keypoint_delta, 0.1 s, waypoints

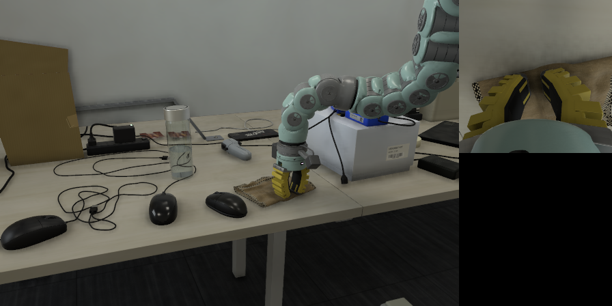R 146 424 892, 1 100 1, -84 1 -54, 16. Camera 437, 0 35 94, 100 0 0

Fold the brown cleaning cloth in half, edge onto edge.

R516500494544499529456501471
